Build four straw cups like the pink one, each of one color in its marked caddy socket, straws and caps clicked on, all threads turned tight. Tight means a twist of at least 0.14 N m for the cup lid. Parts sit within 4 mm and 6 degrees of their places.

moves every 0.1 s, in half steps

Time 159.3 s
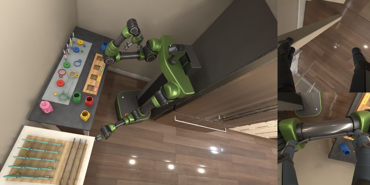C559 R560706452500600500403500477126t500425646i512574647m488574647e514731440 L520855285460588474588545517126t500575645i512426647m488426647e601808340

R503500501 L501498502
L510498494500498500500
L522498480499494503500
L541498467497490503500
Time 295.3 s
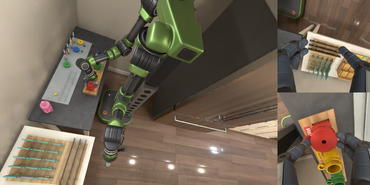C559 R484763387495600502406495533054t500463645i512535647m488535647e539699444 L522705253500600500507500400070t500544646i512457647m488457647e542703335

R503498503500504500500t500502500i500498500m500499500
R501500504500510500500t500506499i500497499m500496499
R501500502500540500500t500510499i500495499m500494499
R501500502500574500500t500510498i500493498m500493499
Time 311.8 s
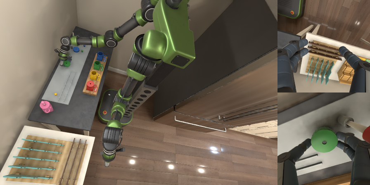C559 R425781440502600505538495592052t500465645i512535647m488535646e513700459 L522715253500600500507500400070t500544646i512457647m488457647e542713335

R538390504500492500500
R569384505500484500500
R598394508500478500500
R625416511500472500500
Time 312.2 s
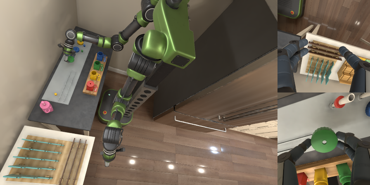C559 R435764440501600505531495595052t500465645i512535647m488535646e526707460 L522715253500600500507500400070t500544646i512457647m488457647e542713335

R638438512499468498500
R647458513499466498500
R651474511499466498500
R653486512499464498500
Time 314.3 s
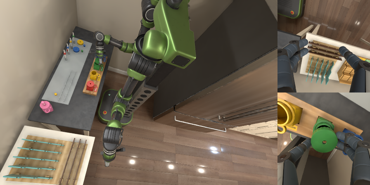C559 R493756444497600504464495593052t500465645i512535647m488535646e572714463 L523715253500600500507500400070t500544646i512457647m488457647e542713335

R493534498500484500500
R500532500500494500500
R501524502
R503514501
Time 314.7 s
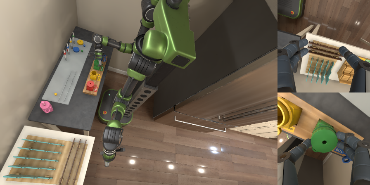C559 R491761443496600504455495589052t500465645i512535647m488535646e571714463 L522715253500600500507500400070t500544646i512457647m488457647e542713335

hold
R503502501
hold
hold
R501502504500534500500
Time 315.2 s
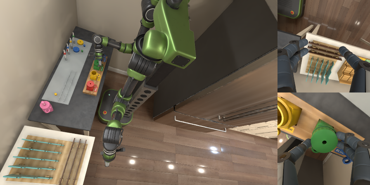C559 R491763443496600504455494589052t500465645i512535647m488535646e571714463 L523715253500600500507500400070t500544646i512457647m488457647e542713335

R501502502500568500500
R501502502500596500500
R501502502500608500500
R501502502498612501500
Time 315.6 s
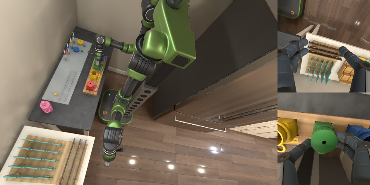C559 R491763443499600506502494600052t500465645i512534647m488534646e578713463 L523715253500600500507500400070t500544646i512457647m488457647e542713335

R501502502499612503500
R501502502499612503500
R501502502501614502500
R501502504501614502500
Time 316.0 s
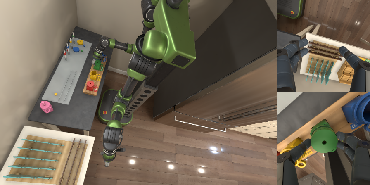C559 R491763443503600506565493576052t500465645i512534647m488534646e586712465 L523715253500600500507500400070t500544646i512457647m488457647e542713335

R501502502499606503500
R501502502499574503500
R500502500499538503500
hold
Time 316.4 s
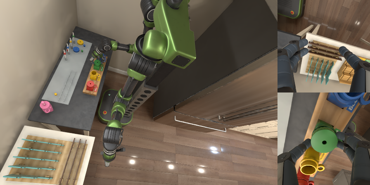C559 R491763443505600504593494537052t500465645i512535647m488534646e588711468 L523715253500600500507500400070t500544646i512457647m488457647e541713335

hold
hold
Rt500506499i500494499m500494499
R501502502500498500500t500502500i500498500m500498500
Rt500499500i500501500m500501500
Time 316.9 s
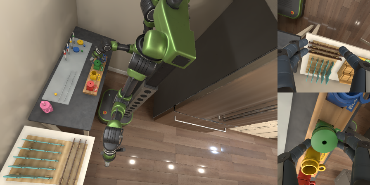C559 R491763443505600504593494536053t500465645i512535647m488535646e588711468 L523715253500600500507500400070t500544646i512457647m488457647e542713335

R501502502500490500500t500498500i500502500m500502500
R503500501500458500500t500497500i500503500m500503500
R503500501500420500500t500497500
R502498499499388498500
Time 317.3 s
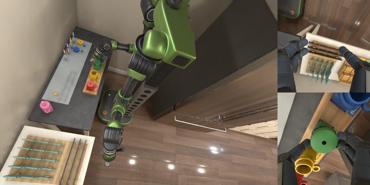C559 R491763443504600505583493556058t500462645i512538647m488537646e588711467 L523715253500600500507500400070t500544646i512457647m488457647e542713335

R502496499497370499500
R500496500497362499500
R500496500497360499500
R501496502497360499500t500499501
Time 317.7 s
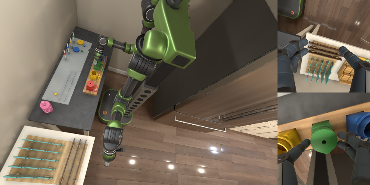C559 R491763443500600507516493598060t500461645i512538647m488538646e580713463 L523715253500600500507500400070t500544646i512457647m488457647e542713335

R501496502497368497500
R503498501499408496500
R503498501499454498500
hold
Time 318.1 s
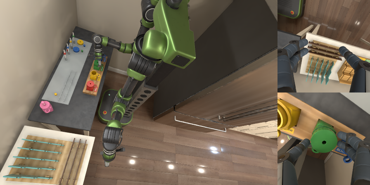C559 R491762443497600505458494591061t500460646i512538647m488538646e571714463 L522715253500600500507500400070t500544646i512457647m488457647e542713335

hold
hold
Rt500504500i500496500m500496500
R501500502500502500500t500505500i500495500m500495500
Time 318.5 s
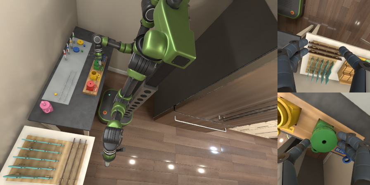C559 R491762443497600505456495590061t500460646i512538647m488538646e570714463 L523715253500600500507500400070t500544646i512457647m488457647e542713335

Rt500505500i500495500
R501500502500504500500t500505500i500495500m500499500
Rt500501500i500499500
R503500501500508500500t500504499i500497500m500497500
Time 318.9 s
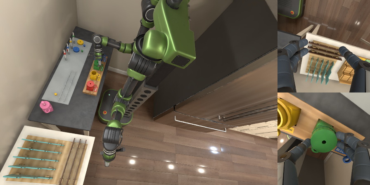C559 R491762443498600505457495590054t500464646i512534647m488535646e571714463 L523715253500600500507500400070t500544646i512457647m488457647e542713335

R503500501500534500500t500507498i500495499m500494499
R501500502500564500500t500510498i500493499m500492499
R501500502500588500500
R503500501500602500500i500492499m500492499
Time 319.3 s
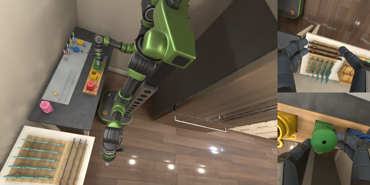C559 R491763443500600506488494599052t500465645i512534647m488534646e575714463 L522715253500600500507500400070t500544646i512457647m488457647e542713335

R503500501499608503500
R501500502499610503500
R501500502499610503500
R501500502501610502500
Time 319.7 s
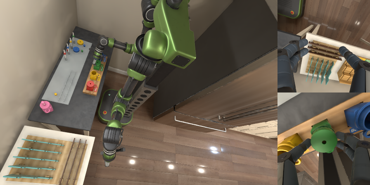C559 R491763443503600505552494585052t500465645i512534647m488534646e584712464 L523715253500600500507500400070t500544646i512457647m488457647e542713335

R501502502501610502500
R501502502499604503500
R500500500499572503500
R500500500499536503500
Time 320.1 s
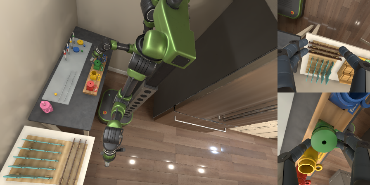C559 R491763444505600503592495540052t500465645i512534647m488534646e588711468 L523715253500600500507500400070t500544646i512457647m488457647e542713335

hold
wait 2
Rt500507499i500494499m500494499
R503500501500498500500t500502500i500498500m500498500
Rt500499500i500501500m500501500
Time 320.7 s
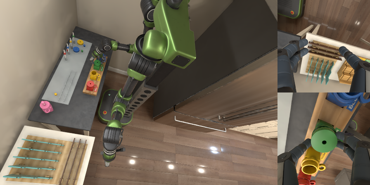C559 R491763443505600502593495535052t500465645i512534647m488534646e589711468 L523715253500600500507500400070t500544646i512457647m488457647e542713335

R503500501500490500500t500498500i500502500m500502500
R503500501500458500500t500497500i500503500m500503500
R503500501499420498500t500497500i500503500m500503500
R503500501500388500500
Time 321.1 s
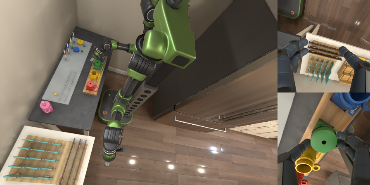C559 R491763444505600504583494555058t500462645i512537647m488537646e588711467 L523715253500600500507500400070t500544646i512457647m488457647e542713335

R500498500498372501500i500502500
R500498500498364501500
R498498501498362501500
R500498500499362498500
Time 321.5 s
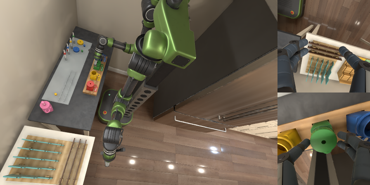C559 R491763443500600506518494598061t500461645i512538647m488538646e580713463 L523715253500600500507500400070t500544646i512457647m488457647e542713335

R501498502499370498500
R503498501499408498500
hold
hold
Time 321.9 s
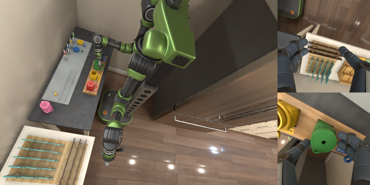C559 R491763443497600505458494591061t500461645i512538647m488538646e571714463 L522715253500600500507500400070t500544646i512457647m488457647e542713335

hold
R501500502500500500500
hold
hold
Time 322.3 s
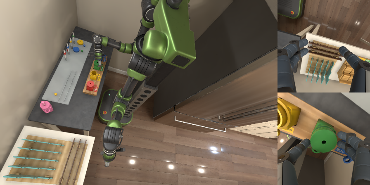C559 R491763443498600505457495590061t500461645i512538647m488538646e571714463 L523715253500600500507500400070t500544646i512457647m488457647e542713335

hold
hold
Rt500505500i500495500m500495500
R503498501500502500500
Rt500505500i500495500m500495500
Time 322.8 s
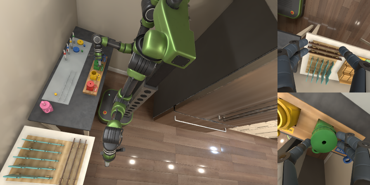C559 R491763443498600505458495591054t500464645i512535647m488536646e570714463 L523715253500600500507500400070t500544646i512457647m488457647e542713335

R503498501500504500500t500499500i500495500m500500501
Rt500501500i500499500
R503500501500508500500t500504499i500498499m500497499
R501500502500532500500t500509499i500496499m500494499
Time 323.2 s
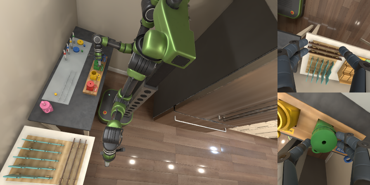C559 R491763443498600505461494592053t500464645i512534647m488535647e571714463 L522715253500600500507500400070t500544646i512457647m488457647e542713335

R501500502501562502500t500510499i500493499m500493499
R501500502501588502500
R503500501499602503500i500492499m500492499
R503500503498606501500
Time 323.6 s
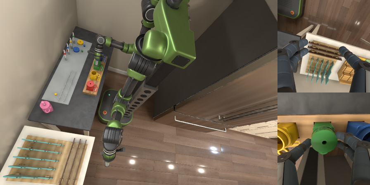C559 R491763443501600506514494599052t500465645i512533647m488535647e577713463 L523715253500600500507500400070t500544646i512457647m488457647e542713335

R501500504498608501500
R501500502501608502500
R501502502501610502500
R503502501501610502500
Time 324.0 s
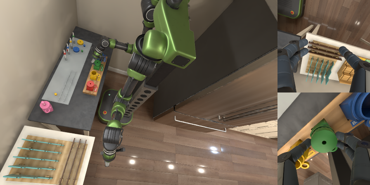C559 R491763443504600505566494575052t500465645i512533647m488535647e586712465 L523715253500600500507500400070t500544646i512457647m488457647e542713335

R501500502499602503500
R500500500499570503500
R500500500499536503500
hold
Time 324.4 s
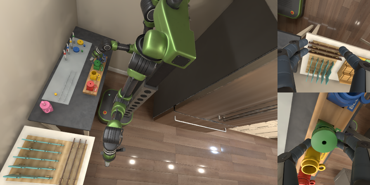C559 R491763444504600502593495536052t500465645i512533647m488535647e589711468 L523715253500600500507500400070t500544646i512457647m488457647e541713335

hold
hold
R503500501500498500500t500507499i500495499m500495499
Rt500502500i500498500m500498500
R503500501500498500500t500499500i500501500m500501500
